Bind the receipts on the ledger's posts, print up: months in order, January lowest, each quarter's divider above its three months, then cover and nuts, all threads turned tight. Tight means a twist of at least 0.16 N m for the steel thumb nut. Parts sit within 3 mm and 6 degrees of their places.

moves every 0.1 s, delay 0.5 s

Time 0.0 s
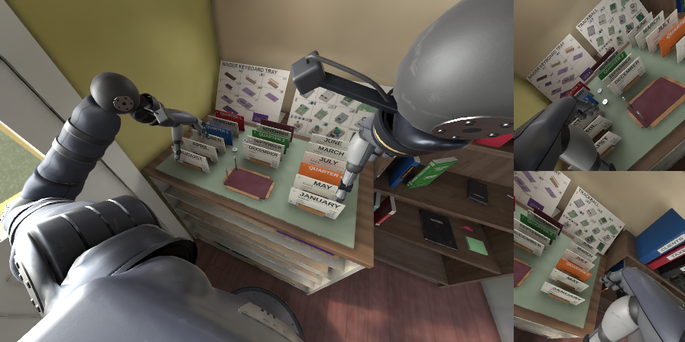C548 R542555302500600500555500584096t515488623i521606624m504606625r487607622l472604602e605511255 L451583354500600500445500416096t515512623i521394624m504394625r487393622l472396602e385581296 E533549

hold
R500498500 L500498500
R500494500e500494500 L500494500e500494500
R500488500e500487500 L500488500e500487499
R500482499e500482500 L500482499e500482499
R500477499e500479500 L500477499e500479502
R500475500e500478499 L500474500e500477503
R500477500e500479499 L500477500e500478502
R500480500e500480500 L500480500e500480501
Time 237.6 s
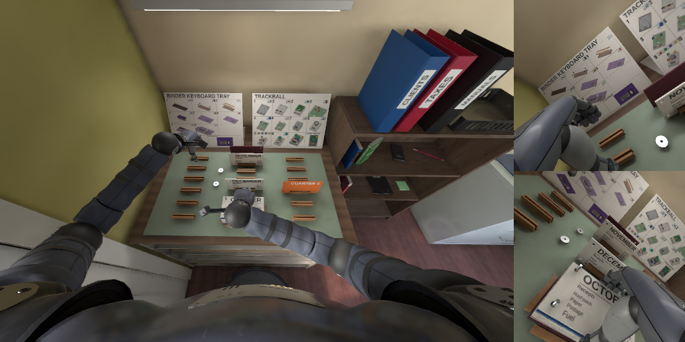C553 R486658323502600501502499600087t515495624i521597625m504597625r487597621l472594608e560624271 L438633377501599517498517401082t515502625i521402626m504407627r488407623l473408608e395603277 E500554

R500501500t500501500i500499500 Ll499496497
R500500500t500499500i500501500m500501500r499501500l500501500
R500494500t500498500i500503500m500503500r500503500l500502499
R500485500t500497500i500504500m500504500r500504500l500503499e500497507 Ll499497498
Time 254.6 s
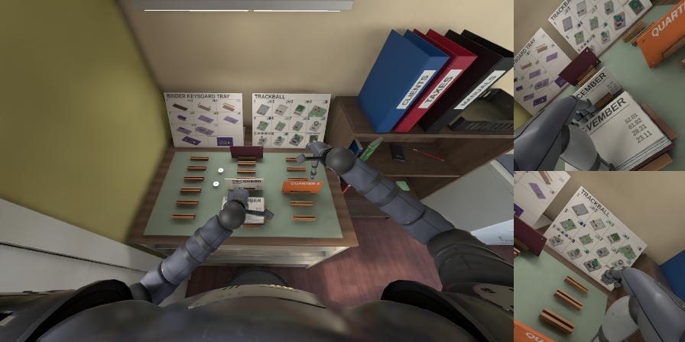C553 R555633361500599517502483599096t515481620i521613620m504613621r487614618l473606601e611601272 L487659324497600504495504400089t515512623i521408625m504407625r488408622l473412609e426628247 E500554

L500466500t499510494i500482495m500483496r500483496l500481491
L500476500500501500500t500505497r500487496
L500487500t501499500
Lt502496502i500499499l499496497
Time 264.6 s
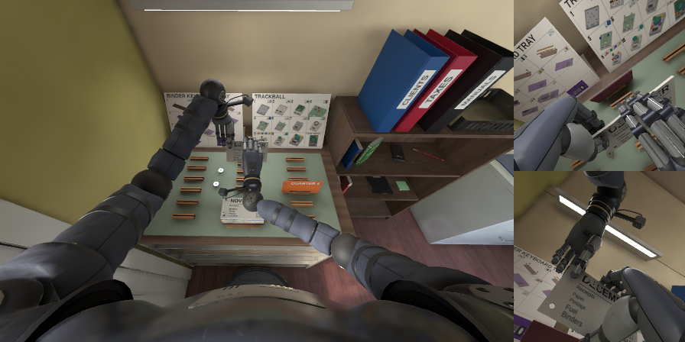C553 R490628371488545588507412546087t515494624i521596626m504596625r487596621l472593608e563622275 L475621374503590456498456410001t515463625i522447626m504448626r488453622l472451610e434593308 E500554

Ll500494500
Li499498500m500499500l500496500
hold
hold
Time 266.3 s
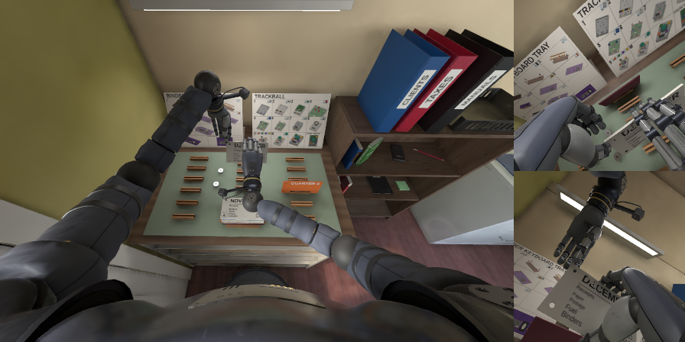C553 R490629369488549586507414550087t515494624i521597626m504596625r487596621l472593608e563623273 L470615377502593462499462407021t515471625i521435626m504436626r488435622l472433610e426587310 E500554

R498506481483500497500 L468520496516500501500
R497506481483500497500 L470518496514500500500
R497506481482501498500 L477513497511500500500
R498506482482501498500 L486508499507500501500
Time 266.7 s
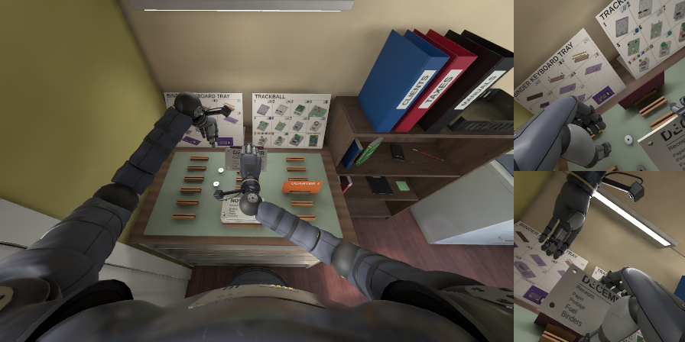C553 R489632361491568573505427569087t515494624i521597626m504596625r487597621l472593608e563625269 L456622378501599487499487401021t515471625i521435626m504436626r488435622l472433610e412597297 E500554

R499507482483500497500 L495504500503500500500
R499508482483500497500e489499502 L499501500501500500500
R498508482483501498500e488499502
R497508480483501498500e488499502
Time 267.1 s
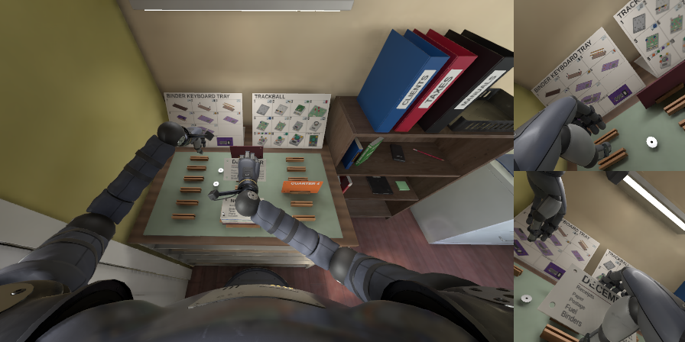C553 R488636352494585553503448585087t515494624i521597626m504596625r487597621l472593608e560626267 L442631377501599511498511401021t515471625i521435626m504436626r488435622l472433610e399603281 E500554

R497513476484500498500e496498504
R498517475487500498500e501499502 L500500500
R500516480492500499500e502502496
R500513486e502503492
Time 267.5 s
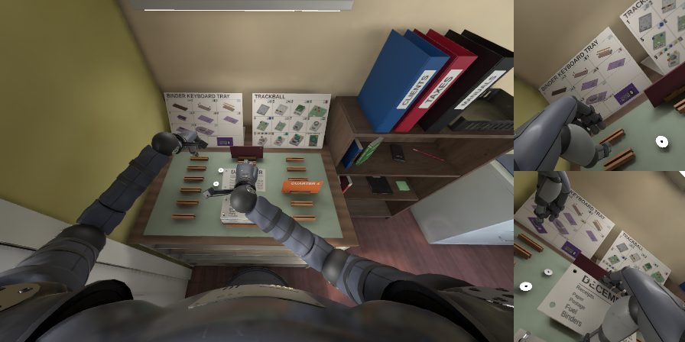C553 R487640343497596528502472596087t515494624i521597626m504596625r487597621l472593608e554626266 L438633377500598517498517402021t515471625i521435626m504436626r488435622l472433610e396604276 E500554

R500507493
hold
hold
hold
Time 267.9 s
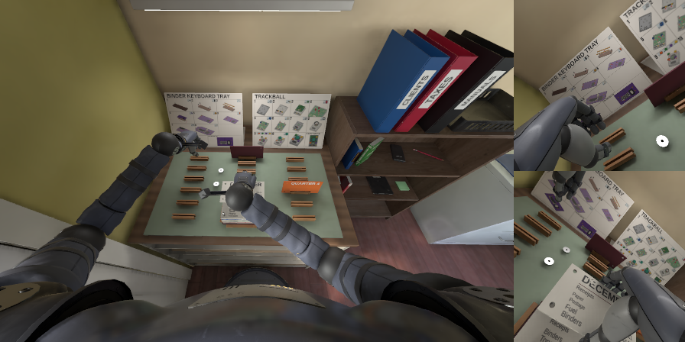C553 R486645332500600505503495600087t515494624i521597626m504596625r487597621l472593608e552626267 L438633377500598517498517402021t515471625i521435626m504436626r488435622l472433610e396604276 E500554

hold
hold
hold
R500499501
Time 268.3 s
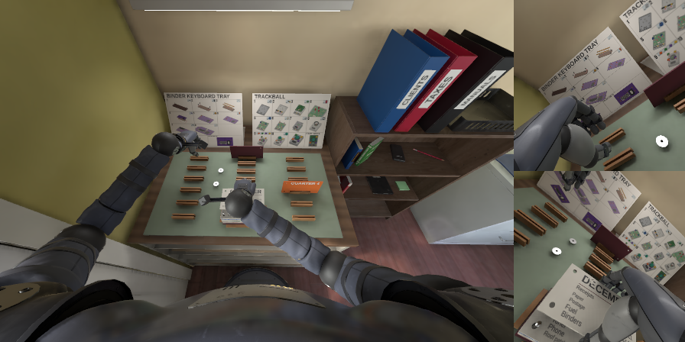C553 R486649328500600502502498600087t515494624i521597626m504596625r487597621l472593608e553626265 L438633377500598517498517402021t515471625i521435626m504436626r488435622l472433610e396604276 E500554

hold
hold
hold
R500501490
R500501482500500501500
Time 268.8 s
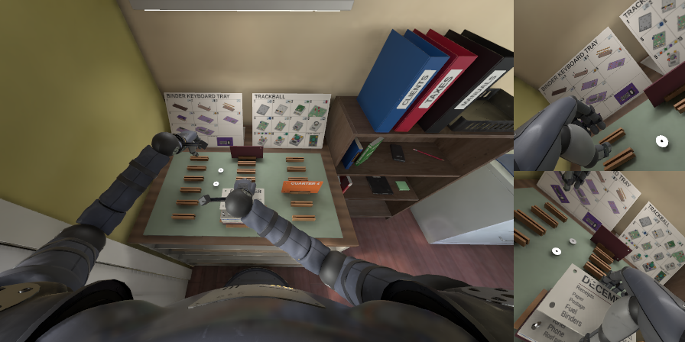C553 R486649328500600502502498600087t515494624i521597626m504596625r487597621l472593608e553626264 L438633377500598517498517402021t515471625i521435626m504436626r488435622l472433610e396604276 E500554

R501502485500500502500
R501504493
R501506499
R500507500
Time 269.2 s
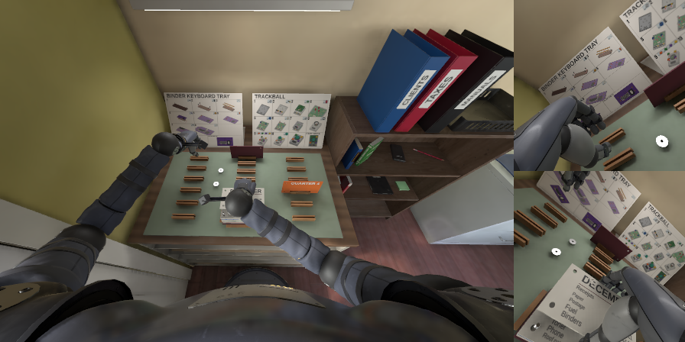C553 R486649328500600503502497600087t515494624i521597626m504596625r487597621l472593608e553626265 L438633377500598517498517402021t515471625i521435626m504436626r488435622l472433610e396604276 E500554

R500508500
R500508500
R500505499
hold
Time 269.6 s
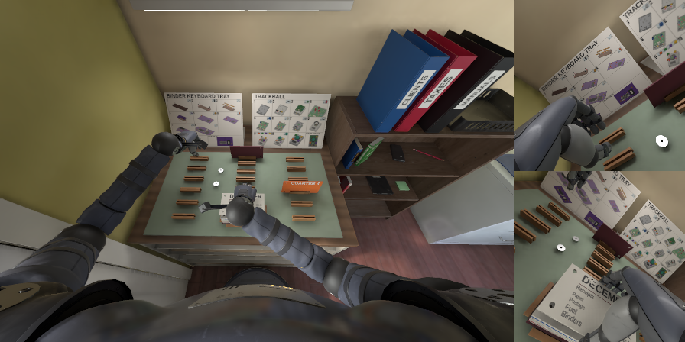C553 R486650323498600503502497600087t515494624i521597626m504596625r487597621l472593608e554628261 L438633377500598517498517402021t515471625i521435626m504436626r488435622l472433610e396604276 E500554

hold
hold
R500501501 Lt500507500i500493500m500492500r500493500l500492499
R500503501500499500500 Lt500515500i500484500m500486500r500489500l500487500
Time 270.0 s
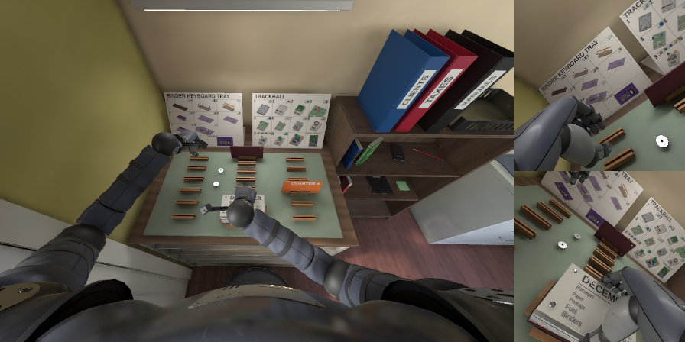C553 R486653323498600502502498600087t515494624i521597626m504596625r487597621l472593608e555628260 L438633377500598517498517402021t515471625i521435626m504436626r488435622l472433610e396604276 E500554

R500507500 Lt500523500i500477500m500483500r500483500l498478499
R501511500 Lt500526500i500475500m500480501r500478500l499477497
R501508500 Lt500526499i500475499m500476501r500475501l500478494
R500503500 Lt500523495i500476494m500470495r500476497l501483492
R500501500 Lt500517494i500484494r500482496l502490494
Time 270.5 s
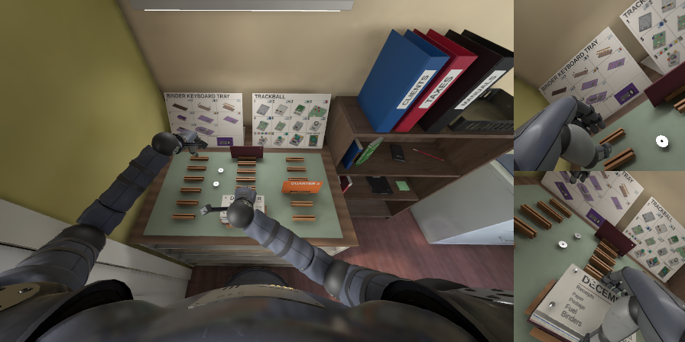C553 R486654323498600502502498600087t515494624i521597626m504596625r487597621l472593608e555628259 L438633377500598517498517402028t515474625i521432626m504432626r488431622l472429609e396604276 E500554

Lr500487495l501493496
hold
Lr500496499
Ll499496497
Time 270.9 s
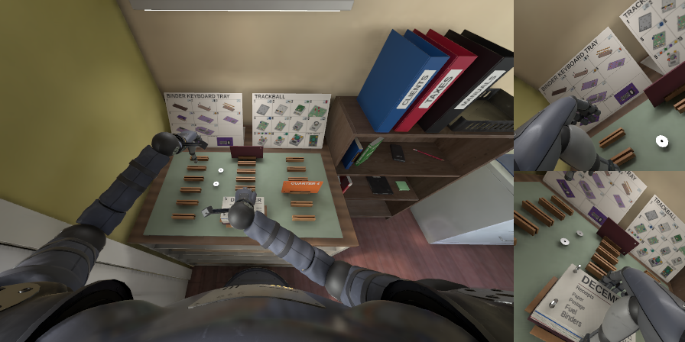C553 R486657323498600502502498600088t515494624i521597626m504597625r487596621l472593608e556628259 L438633377500598517498517402090t515506625i521399625m504404627r488403623l471401605e396604276 E500554

R500501500
Ll499496497
Ll499497498
hold
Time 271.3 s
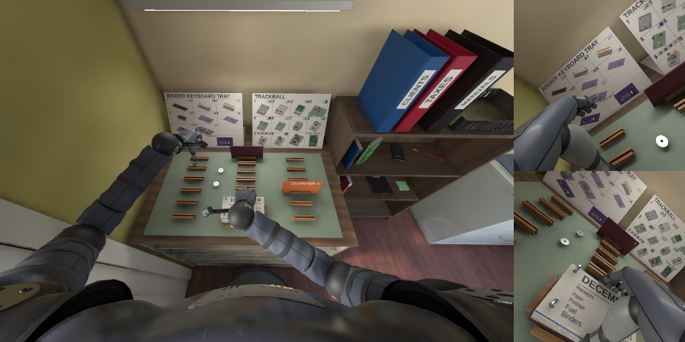C553 R486657323498600502502498600088t515494624i521597626m504597625r487596621l472593608e556628259 L438633377500598517498517402096t515519619i521387620m504387621r488387618l473394601e396604276 E500554

Ll499496497
Rt500502500i500499500 Ll500498498
R500501500t500501500i500500501r500500501
R500497500t500498500i500502500m500502500r500502500l500501499 Ll500498498
R500489500t500497500i500503500m500503500r500503500l500503499
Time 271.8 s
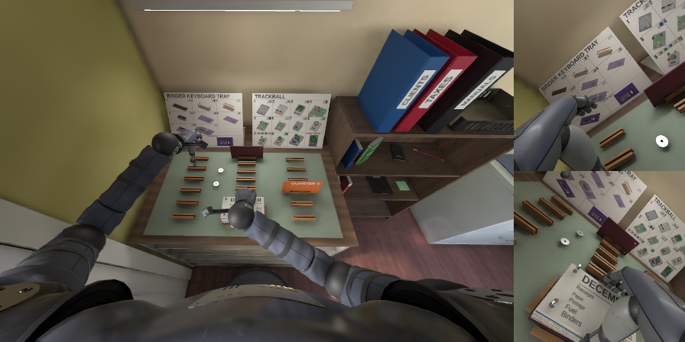C553 R486657323498600502502498600088t515494624i521597626m504597625r487596621l472593608e556628259 L438633377500598517498517402096t515519619i521387620m504387621r487386618l472392600e396604276 E500554

R501477501t500496499i500504499m500505500r500504499l500504498e497498509
R503463501t500494498i500508498m500510499r500510499l500507497e496496513
R514464504t500490495i500512495m500514496r500515496l500513493
R531479510i500510495l500513493
R545493514i500505497r500506497l500508495
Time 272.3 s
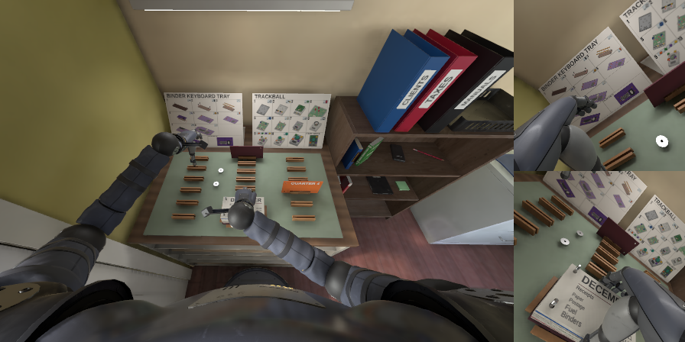C553 R486656323498600502502498600091t515492624i521598626m504598625r487598622l472593608e556628258 L438633377500598517498517402096t515519619i521387620m504387621r487386618l473392600e396604276 E500554

R550498515i500504497l500504497
R549500515i500504497l499504497
R546501515i500504497e538493499
R538501512i500504497
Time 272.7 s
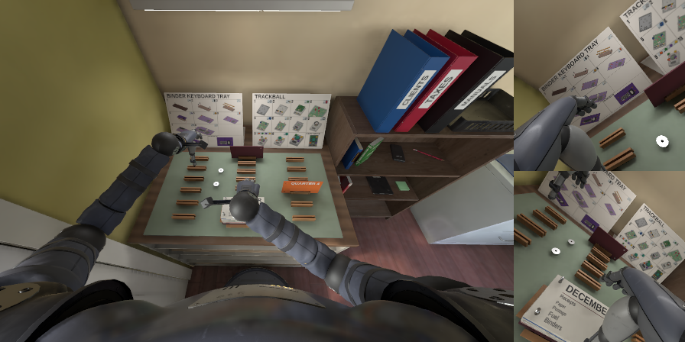C553 R491643324498600503502497600096t515484621i521608623m504610623r487611619l473603603e556627262 L438633377500598517498517402096t515519619i521387620m504387621r487386618l473392599e397604276 E500554

R526500509i500504497
R515500505i500504497 L500500500
Ri500504497
Ri500504497
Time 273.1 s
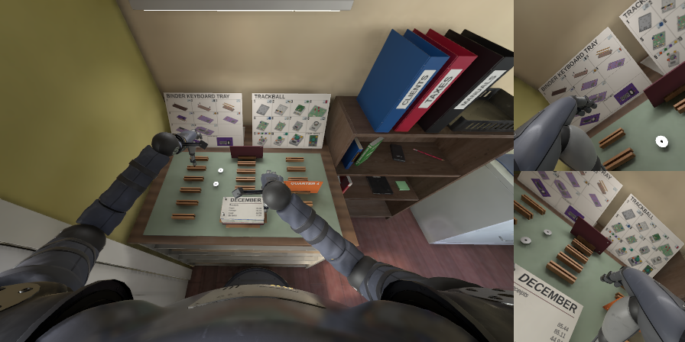C553 R511642331498600502501498600096t515481619i521609623m504614621r487614617l472610598e570626261 L438633377500598517498517402096t515519619i521387620m504387621r487386618l473392599e396604276 E500554

Ri500504497
Ri500504497
R504500501t500508504i500489502m500492504r500493504l500492505
R511500503500500501500t500511505i500486502m500488504r500489504l500490507
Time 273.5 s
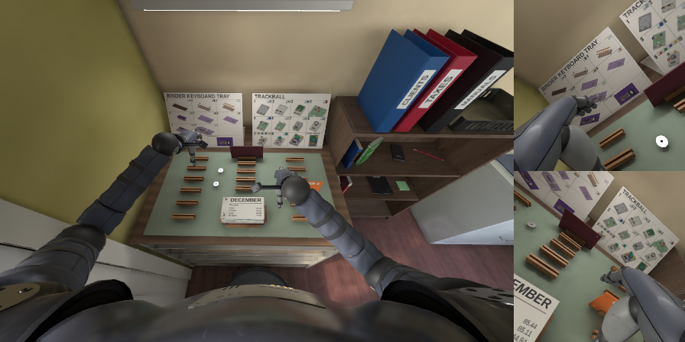C553 R522642334498600502502498600096t515481619i521609623m504614621r487614617l472611598e581624261 L438633377500598517498517402096t515519619i521387620m504387621r487386618l473392599e396604276 E500554

R522500506500500502500t500511505m500488504r500489503l500490506
R535499510499500504500t500508502i501491500m500490501r500490501l500493504
R544499513499500505500t500508501i501487500m500487500r500487500l500495502
R549499515499500505500t500507500i500487500m500488500r500487500l500498501
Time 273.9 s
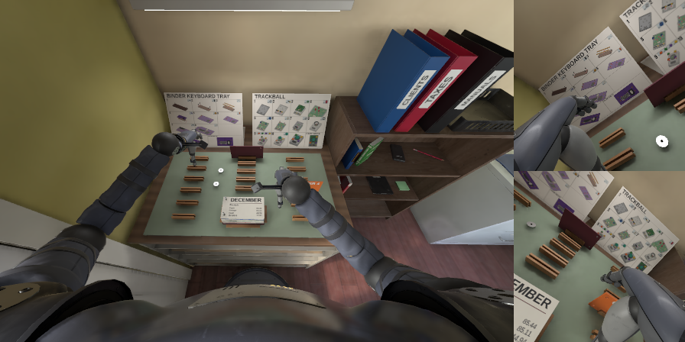C553 R522642334498600502502498600096t515481619i521608623m504613621r487614617l472611598e581624261 L438633377500598517498517402096t515519619i521387620m504387621r487386618l473392599e396604276 E500554

R550499515500500504500t500512500i500487500m500488500r500487500
R549499515500500504500t500511500i500488500m500488500r500487500l500495503
R547501514499501505500t500511500i500488500m500488500r500487500l500499501e531480492
R545505514499501505500t500511500i500488500m500488500r500488500l501497501
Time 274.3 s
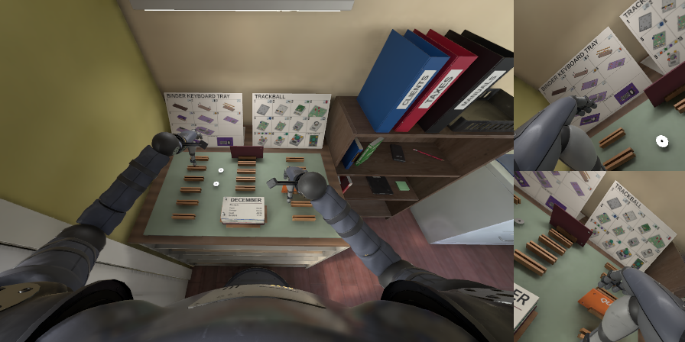C553 R534642338494600502502499600086t515494624i521592625m504599625r487600621l472599605e589621259 L438633377500598517498517402096t515519619i521387620m504387621r487386618l473392599e396604276 E500554

R535514511500500503500t500511500i500495500m500488500r500488500l501491502
R519526505t500510500i500495500m500488500r500489500
R506529501t500510500m500495500r500495500l500486501
R500524500500500500500t500510500m500495500r500496500l500487500
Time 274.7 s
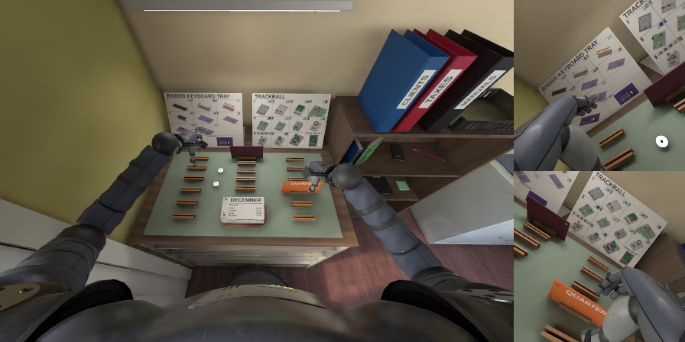C553 R555642344487599501502499600057t515506625i521575625m504582625r487582621l472595607e603614255 L438633377500598517498517402096t515519619i521387620m504387621r487386618l473392599e396604276 E500554

R499514500t500501500m500498500l500486500
R500506500t500504498i500496499m500496499l500488500
Rt500502500i499500500m500499500l500495500
Rt500507499i500498500m500499500l500496500
